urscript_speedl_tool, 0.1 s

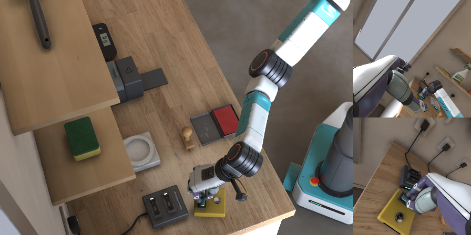R 30 1383 634, 0 100 0, -100 0 1, 3, tips 15 39 122, 24 57 122, 6 57 123, -9 32 79, -18 32 70. L 469 1135 572, -89 16 42, 44 9 89, 93, tips 15 10 122, 21 -103 119, 4 -105 123, -13 -106 119, -28 -102 98. Camera 1435, -3 84 55, 100 3 0

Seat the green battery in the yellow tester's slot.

speedl(in_tool([0.008, -0.001, 0.026, 0.00, 0.00, 0.00]), a=5) # right
rq_move(246) # right
set_thumb([0.000, 0.000, 0.000]) # right
set_index([0.000, 0.000, 0.000]) # right
set_middle([0.000, 0.000, 0.000]) # right
set_ring([0.000, 0.000, 0.000]) # right
set_little([0.000, 0.000, 0.000]) # right
speedl(in_tool([0.000, 0.000, 0.000, 0.00, 0.00, 0.00]), a=5) # left
rq_move(0) # left
set_thumb([0.000, 0.000, 0.000]) # left
set_index([0.000, 0.000, 0.000]) # left
set_middle([0.000, 0.000, 0.000]) # left
set_ring([0.000, 0.000, 0.000]) # left
set_little([0.000, 0.000, 0.000]) # left
